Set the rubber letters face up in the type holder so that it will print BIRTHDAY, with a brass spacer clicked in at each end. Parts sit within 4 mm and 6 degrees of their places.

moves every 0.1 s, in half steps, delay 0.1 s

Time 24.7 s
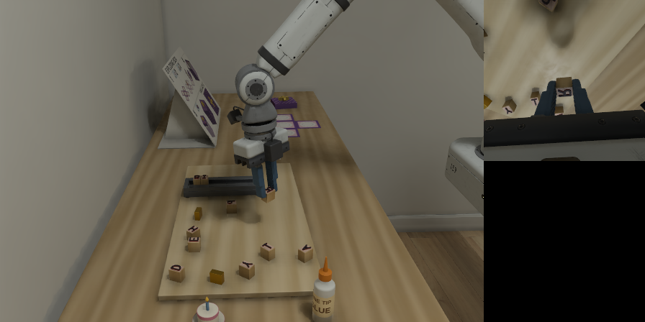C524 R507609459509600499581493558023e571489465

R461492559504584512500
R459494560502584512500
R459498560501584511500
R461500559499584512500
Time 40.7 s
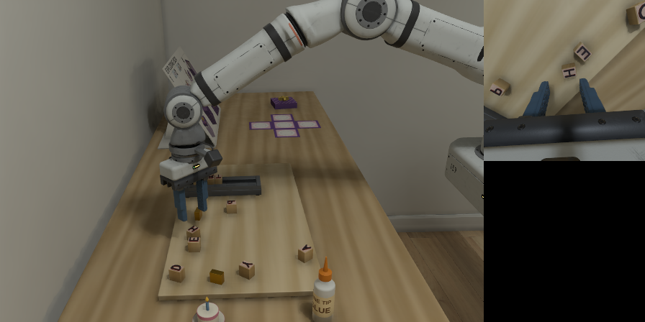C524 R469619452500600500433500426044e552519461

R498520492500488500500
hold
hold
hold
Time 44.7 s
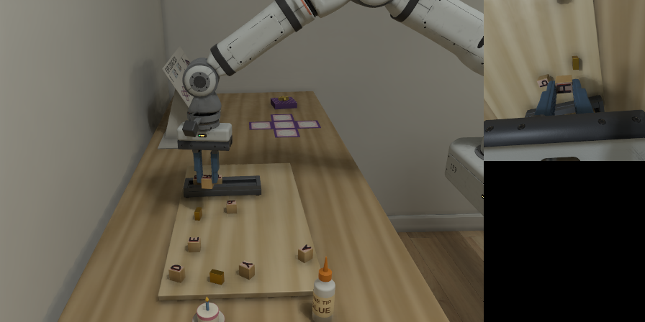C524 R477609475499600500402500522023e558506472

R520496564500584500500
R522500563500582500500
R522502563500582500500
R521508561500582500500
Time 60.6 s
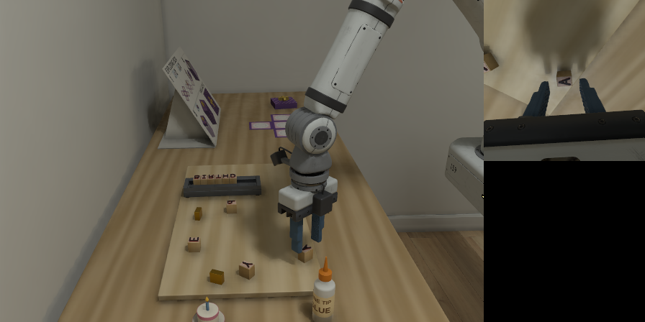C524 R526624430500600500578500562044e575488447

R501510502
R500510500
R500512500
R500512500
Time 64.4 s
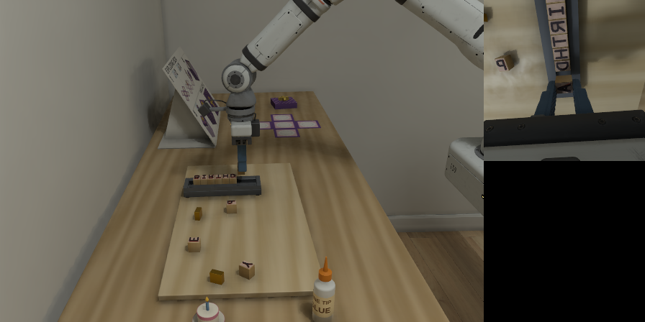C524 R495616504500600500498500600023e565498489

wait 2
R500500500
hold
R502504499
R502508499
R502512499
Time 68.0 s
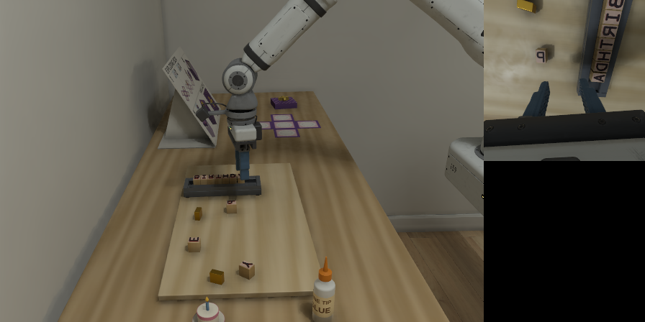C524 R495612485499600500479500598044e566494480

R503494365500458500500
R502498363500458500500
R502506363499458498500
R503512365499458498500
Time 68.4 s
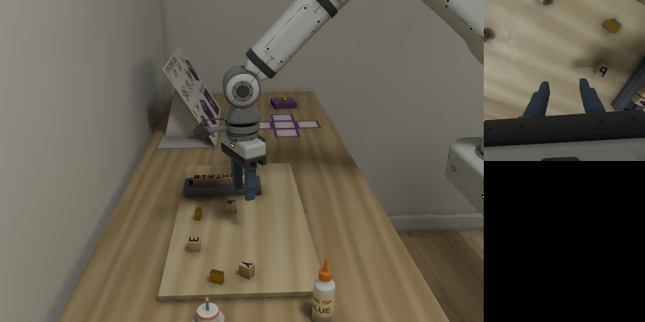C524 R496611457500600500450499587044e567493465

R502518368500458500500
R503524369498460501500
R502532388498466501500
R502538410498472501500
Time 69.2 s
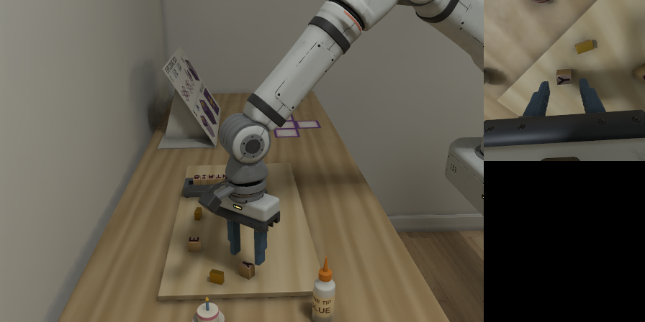C524 R497623419500600501420500560044e564503442

hold
hold
hold
R500502500
R500508500
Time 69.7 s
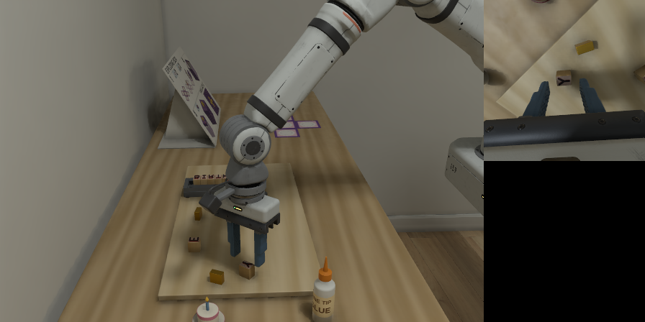C524 R497623419500600500420500560044e564504443

R500512500
R500512500
R500512500
R500512500
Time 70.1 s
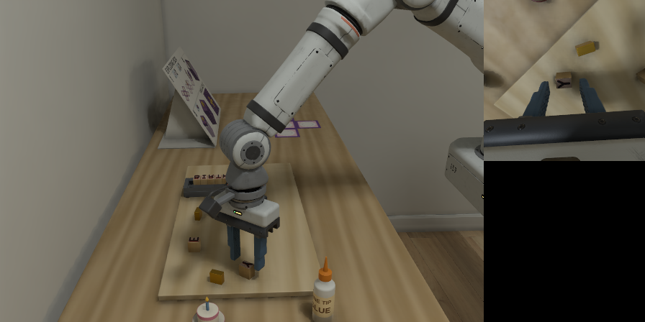C524 R497625419500600500420500560044e563505442

R500512500
R500510500
R500510500
R500508500
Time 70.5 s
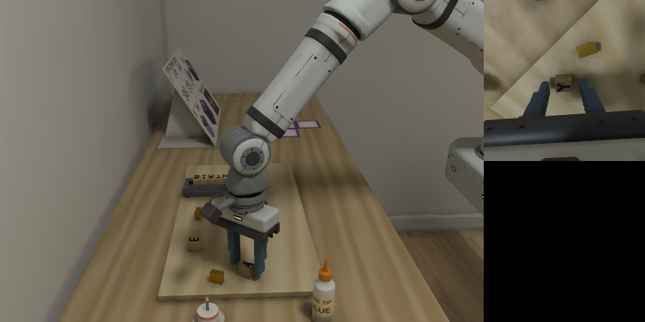C524 R497628419500600500420500560044e562506442

hold
hold
R502498499500500500472
hold
hold
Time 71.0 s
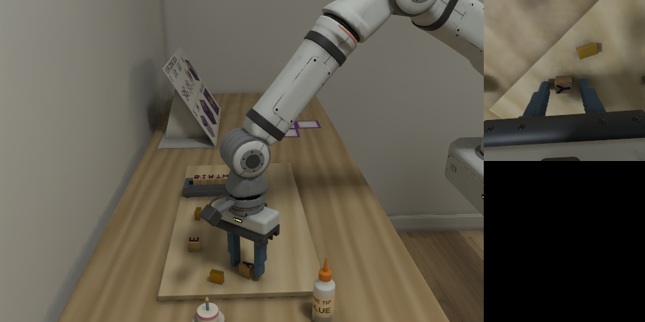C524 R497629419500600500420500560044e562507442

hold
hold
hold
hold
R500490500
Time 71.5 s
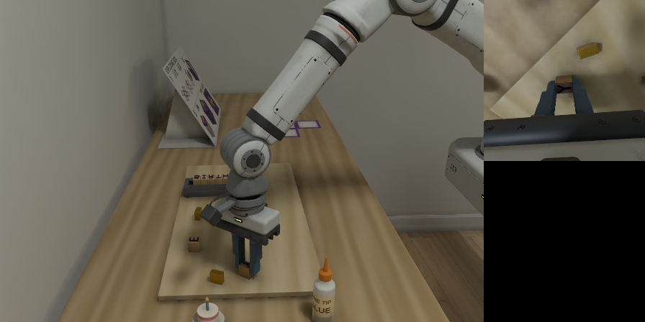C524 R497629419500600500420500560023e562507442

R501474502500500500490
R500450513500502500500
R500430530500508500500
R503430564499520498500
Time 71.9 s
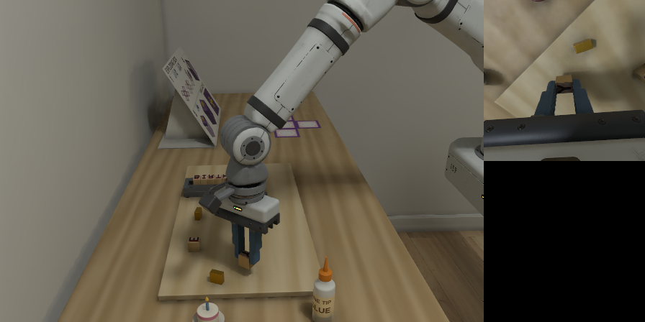C524 R497622421499600500421500561023e563504443

R506442601499532498500
R506458626500538500500
R506468635502540499500
R507480637502542499500
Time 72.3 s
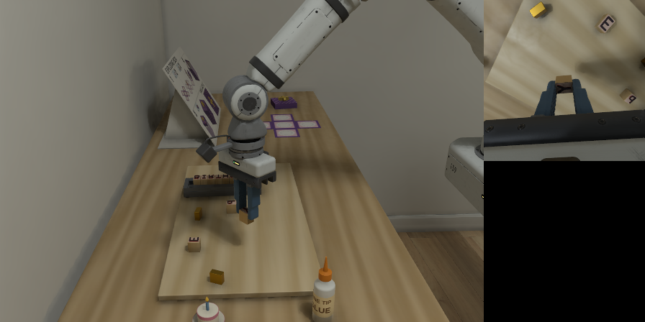C524 R498610442499600499437500577023e568493454

R507488637502542499500
R507494637500542500500
R505498638500542500500
R507506637502542499500
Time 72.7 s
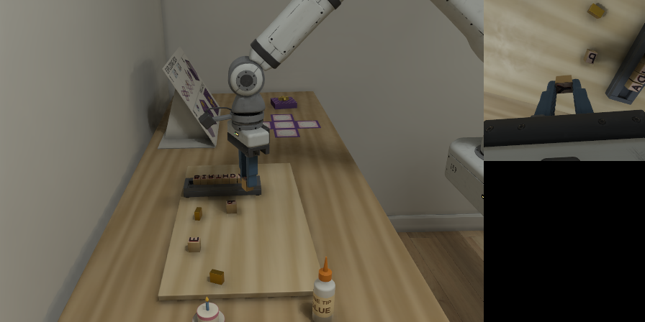C524 R499608471500600499463501593023e570489469

R506512635502542499500
R505520620502536499500
R505528599500530500500
R503530566503520501500
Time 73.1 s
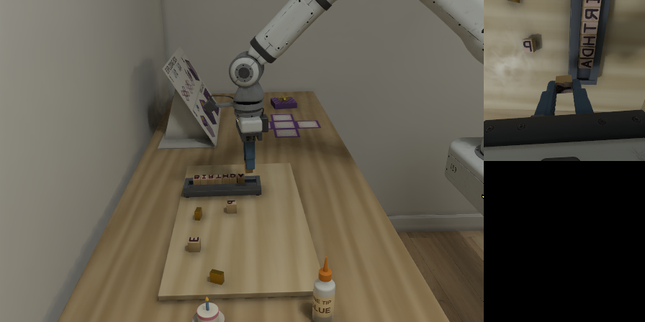C524 R500611497500600499490501600023e569491483

R503528535503512501500
R500518513
hold
hold
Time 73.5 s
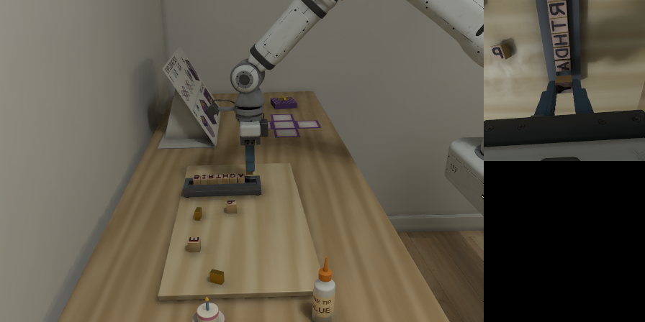C524 R500616504500600500498500600023e567495489

hold
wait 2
R499502498
R499508498
R499512498
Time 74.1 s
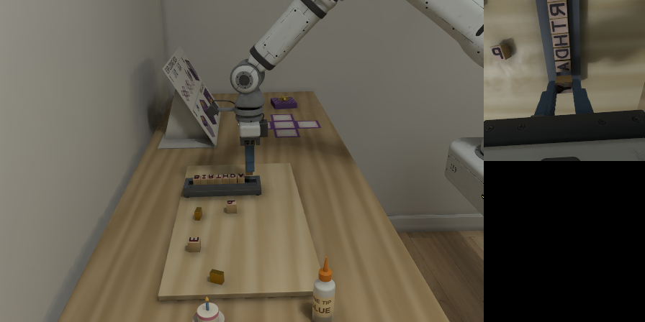C524 R500617504500600500498500600023e567495489

R500512500
R498510501
R497510499
R497512499
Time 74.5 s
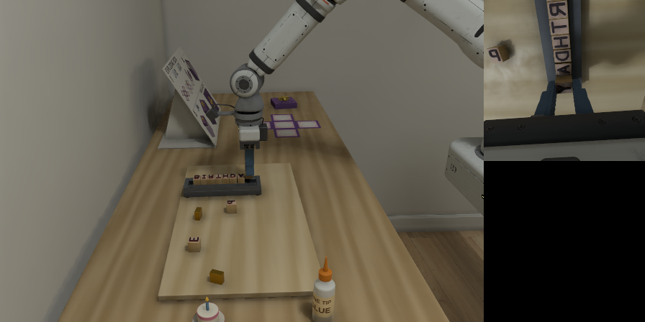C524 R500619504500600500498500600023e566497489

R497512499
R498510501
R498510501
R497512499
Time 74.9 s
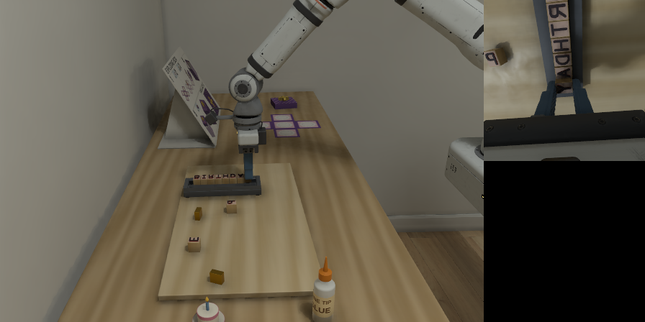C524 R499621504500600500498500600023e565499489

R497512499
R499510498
R500508500
hold
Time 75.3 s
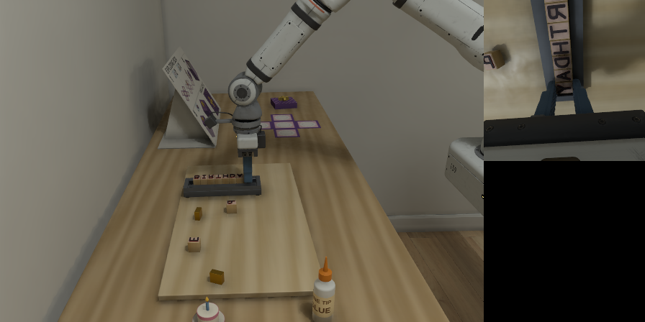C524 R499624504500600500498500600023e564500489

hold
R500500500497500499521
hold
R500500500500502500500
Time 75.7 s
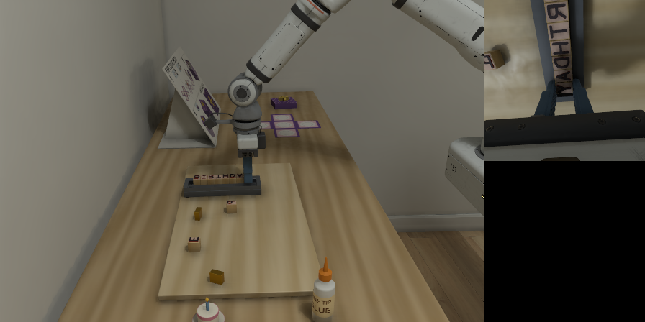C524 R499624504501600499498501600023e563501489

hold
hold
hold
hold
R502492499
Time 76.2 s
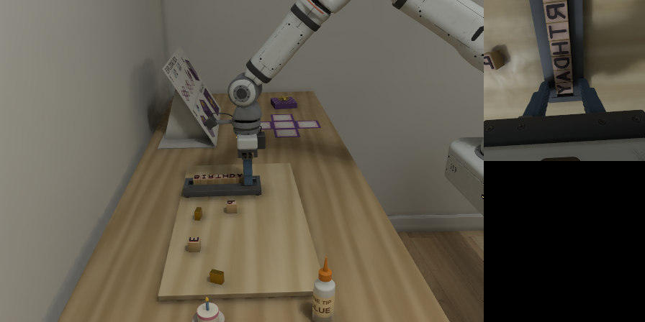C524 R499624504500600500499500600044e563501489

R502478499
R499464489500496500500
R496454475500490500500
R489456445500480500500
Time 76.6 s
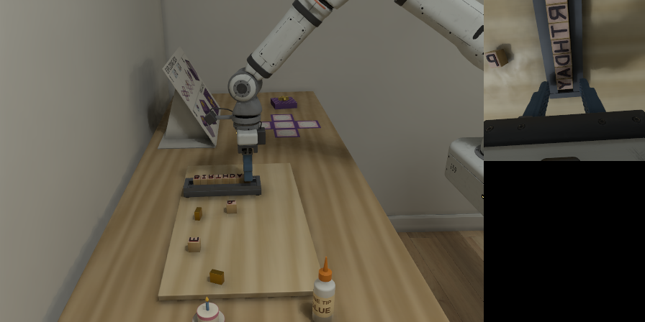C524 R499620503500600500498500600044e565498489

R485462413500468500500
R481474388500458500500
R478482378500454500500
R477490376500452500500
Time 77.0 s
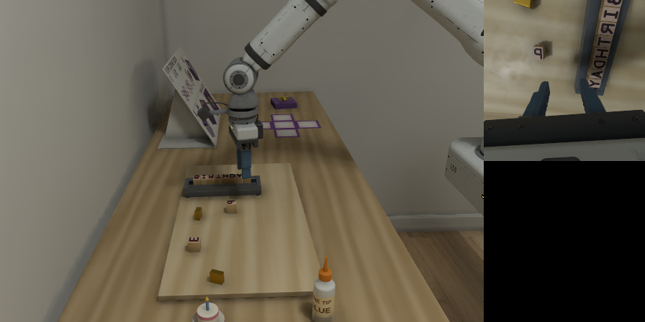C524 R496612487500600500477500597044e567494479

R479494375499452498500
R478498374497452499500
R479502375498454501500
R477508376498454501500
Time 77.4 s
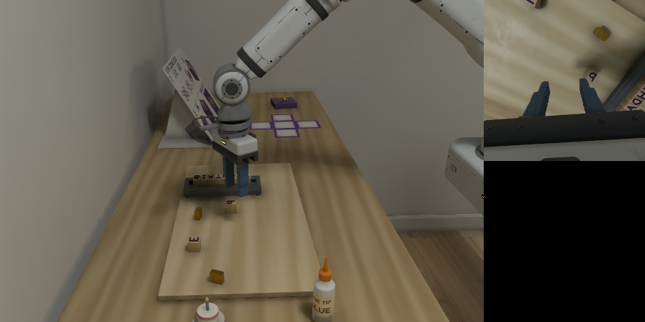C524 R491611461501600500445500583044e565496466

R479512375500454500500
R478518378498454501500
R479524380498456501500
R481530397498462501500
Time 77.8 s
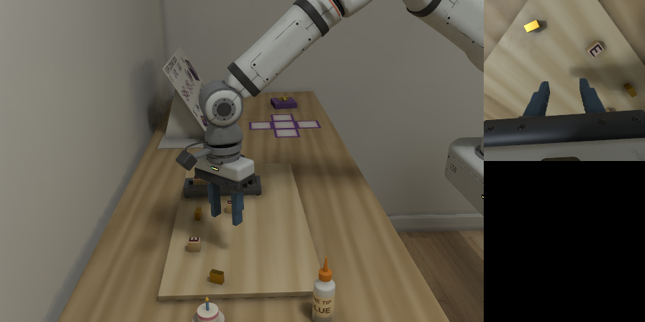C524 R487613435500600500420500560044e562503452

R485534417500468500500
R491534446500478500500
R494528472498490501500
R497518490
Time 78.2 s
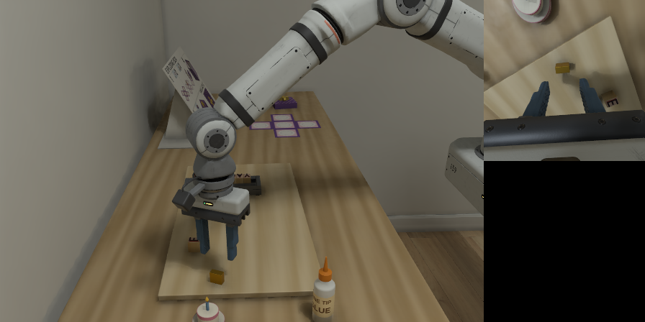C524 R484620417501600500408501540044e558513442

hold
hold
hold
R501500502500498500500
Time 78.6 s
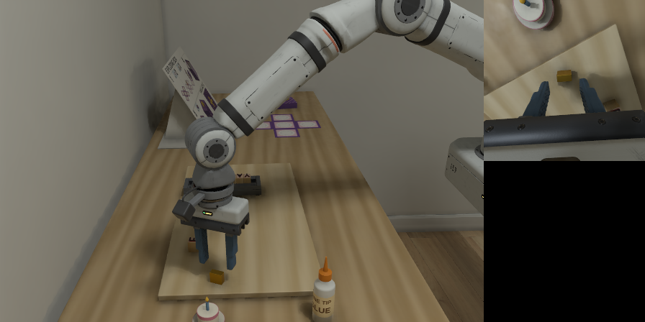C524 R484623415500600500408500539044e558514441

hold
R500504500
R500510500
R501512502
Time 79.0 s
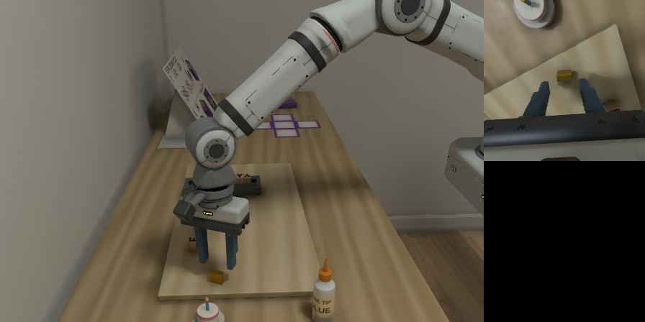C524 R484623416500600500408500538044e558515441

R501512502
R501510502
R500512500
R500512500501500502500
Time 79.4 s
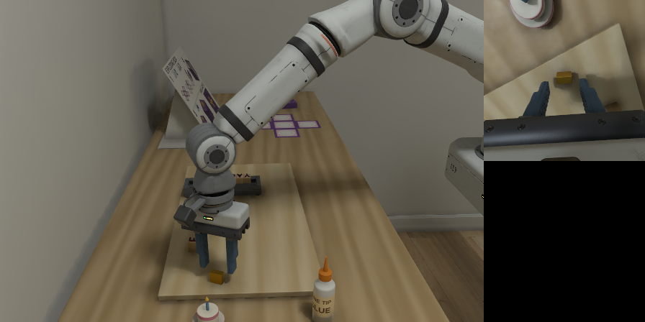C524 R484625416500600500408501538044e557516441

R500512500
R500510500
R500510500
hold
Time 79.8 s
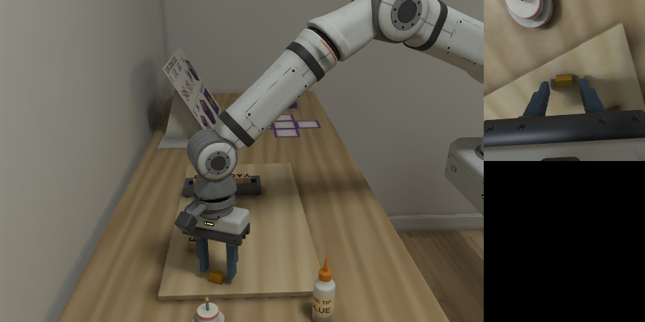C524 R484628416500600500408500538044e557517441

hold
hold
R502500499500500500470
hold
hold
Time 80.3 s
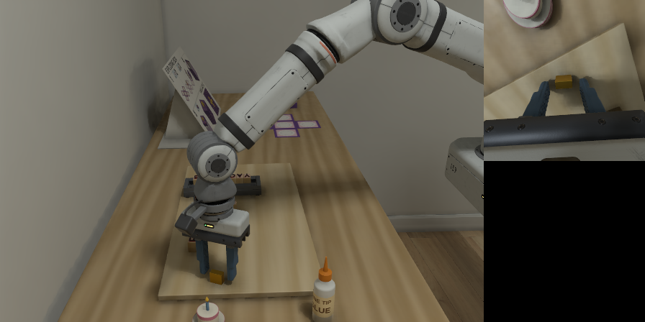C524 R484629416500600500408500538044e556518441

R500498500
hold
hold
R500496500
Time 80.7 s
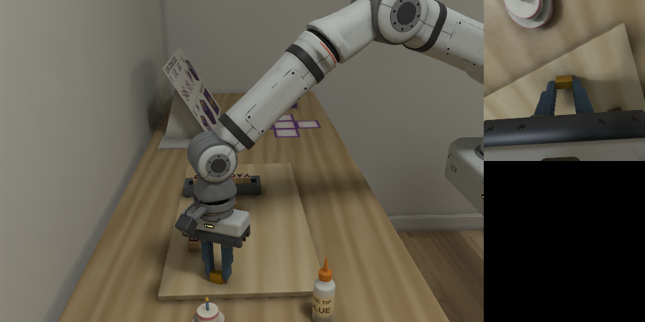C524 R484629416500600500408500538023e556518441

R500482500
R500466504
R504444516500504500500
R509434534500514500500
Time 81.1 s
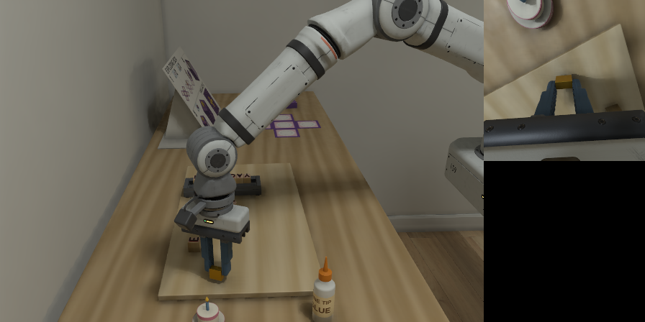C524 R483625416500600500408500538023e557516441

R516434568500526500500
R526448600499538498500
R529460618499544498500
R529470623502546499500
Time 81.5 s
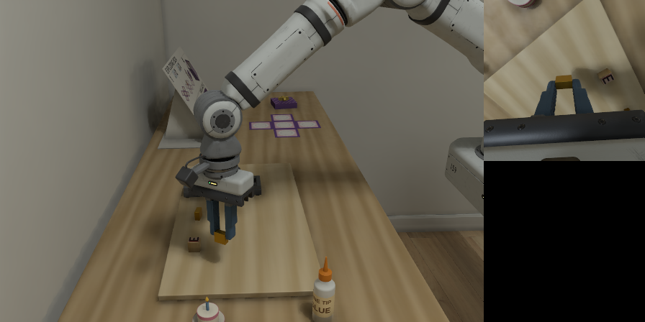C524 R487613429500600500416500554023e562503449

R530480625502546499500
R530486625502546499500
R531492626500548500500
R531496626500548500500
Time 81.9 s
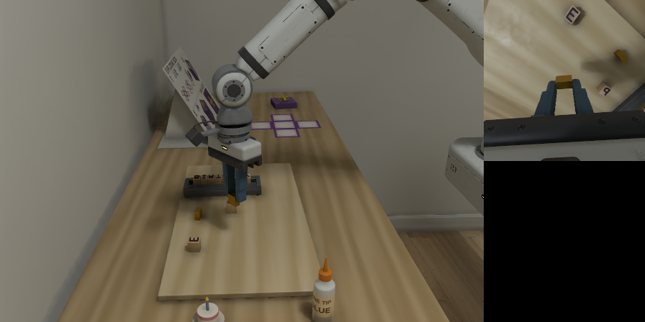C524 R493608455500600500438500578023e567494463

R533500625502548499500
R530504625502546499500
R529510623502546499500
R527516615500542500500
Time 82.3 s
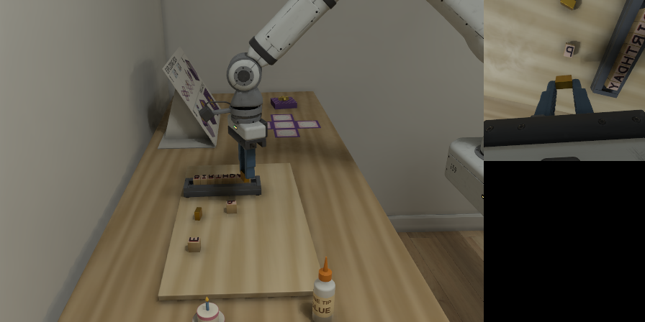C524 R499608481500600500469500595023e570490476

R526526595500536500500
R520528571502528499500
R511526542502516499500
R504520520
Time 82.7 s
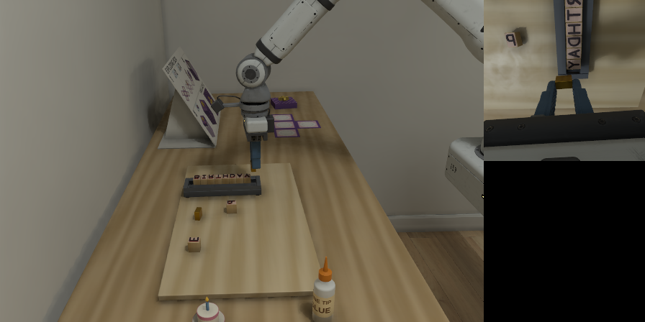C524 R504613502500600500495500600023e570491487

R501512506500502500500
hold
hold
hold
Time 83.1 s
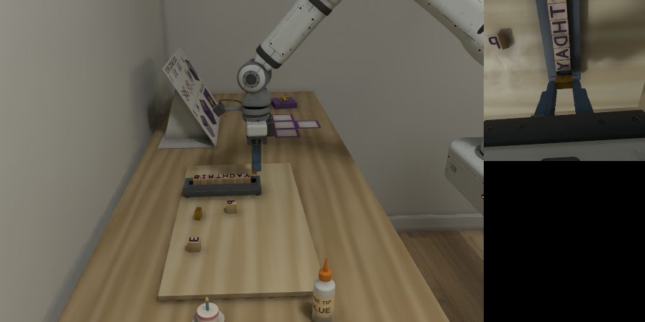C524 R504616504500600500498500600023e569493489

hold
R500500500
R500504500
R500508500
R502512499
R502512499501500502500
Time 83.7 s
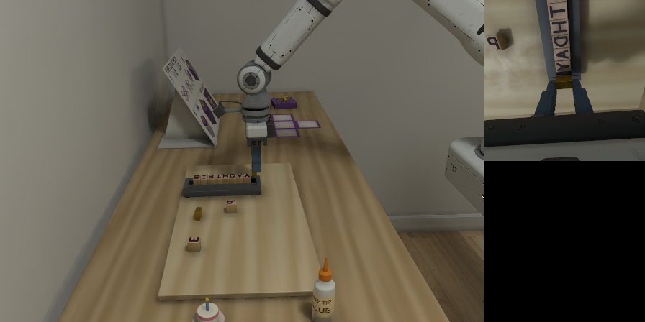C524 R504617504500600500498500600023e569493489

R500512500
R498510501
R496510500
R496510500
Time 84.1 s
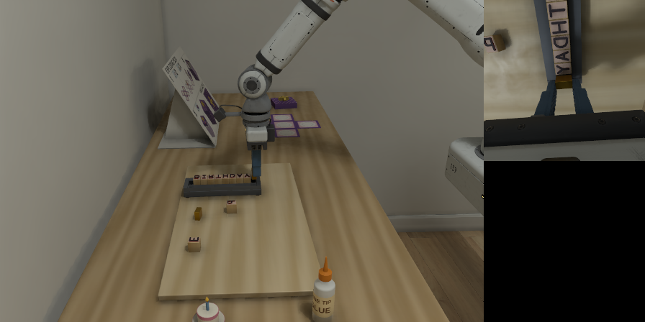C524 R504620504500600500498500600023e568495489

R497510499
R500510500
R502512499
R503512501
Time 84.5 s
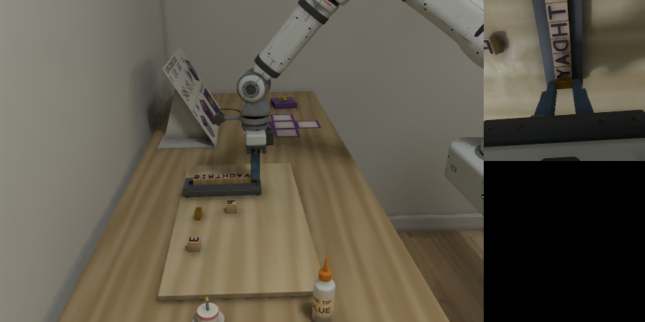C524 R504622504500600500498500600023e567496489

R502512499
R500510500
R500510500
R500510500
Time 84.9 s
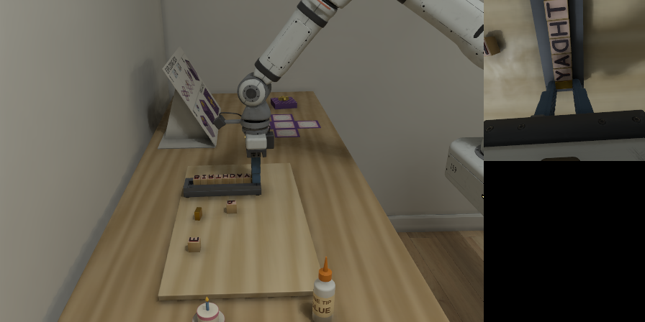C524 R504624504500600500498500600023e566498489

hold
R500508500
R500502500
R500498500
R500494500
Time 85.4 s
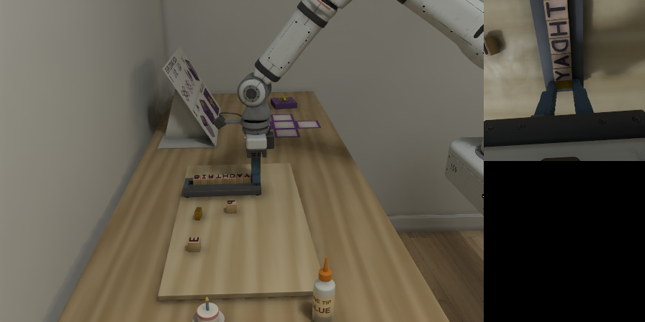C524 R504624504500600500498500600023e565498490

hold
hold
R502498499
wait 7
R500498500500500500521
hold
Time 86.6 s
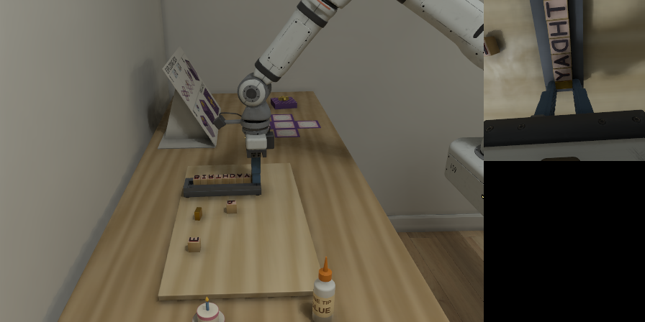C524 R504624504500600500498500600023e566498490

hold
hold
hold
R502488499
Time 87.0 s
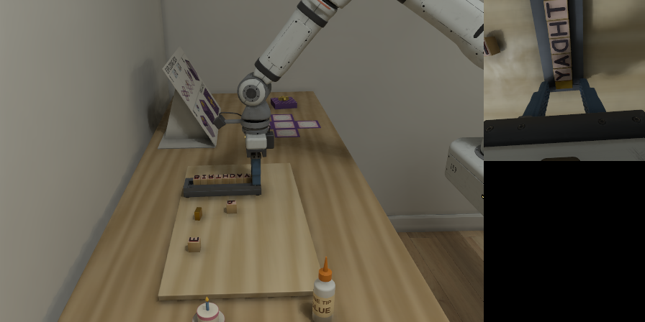C524 R504624504500600500498500600044e566498490

R499474498
R491460491500502500500
R476454481500504500500
R452460457500506500500
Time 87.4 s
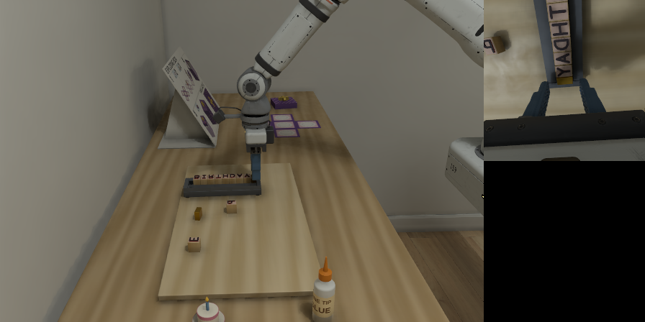C524 R503620504500600500499500600044e567495489

R429472436500510500500
R414488423500512500500
R409498419500514500500
R412510420500514500500
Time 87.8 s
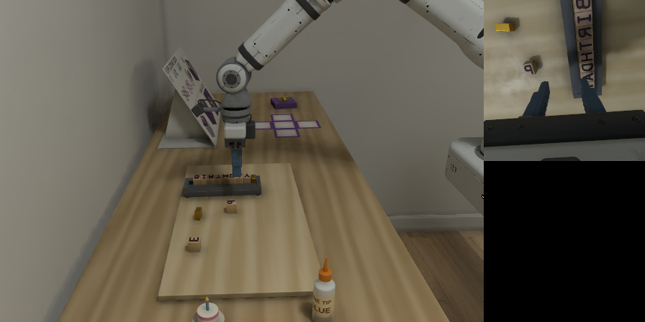C524 R490613492500600500505500600044e563498482

R414520423500512500500
R428530437500510500500
R446536449498508501500
R468534469
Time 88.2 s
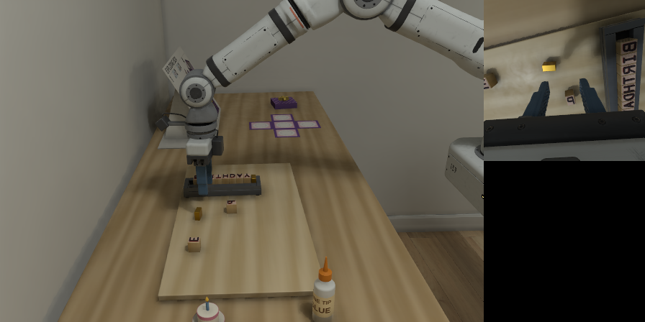C524 R473617476501600501514499599044e554513473

R484528486
R495516496
hold
hold
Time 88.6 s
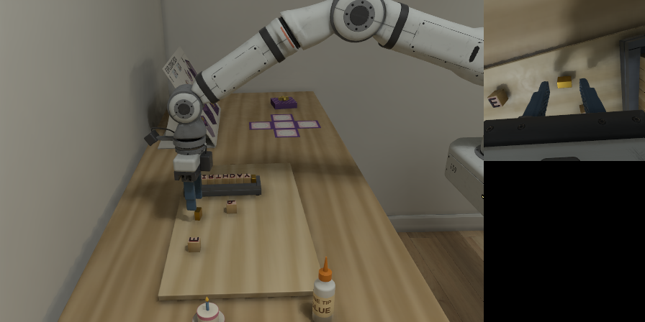C524 R468623472500600500516500599044e550521471

hold
hold
R500504500500502500500
R500508500
R500512500
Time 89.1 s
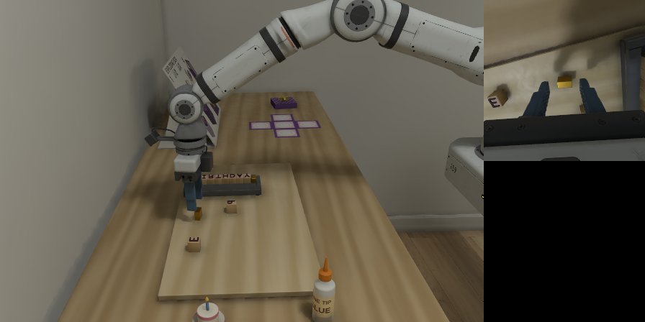C524 R468623472500600500516500599044e550521471

R500512500
R501510502501502502500
R501510502
R500510500500500500500
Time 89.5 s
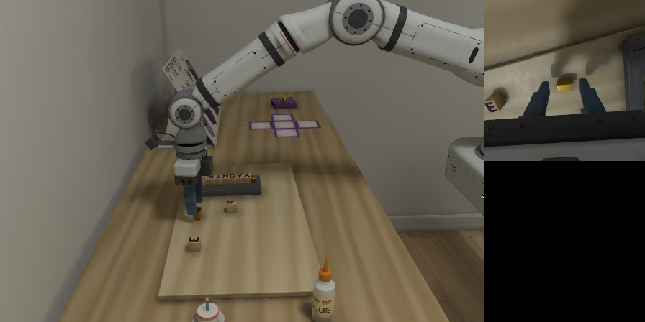C524 R468626472500600500517500599044e550522471

R500512500
R500512500
R502510499
hold
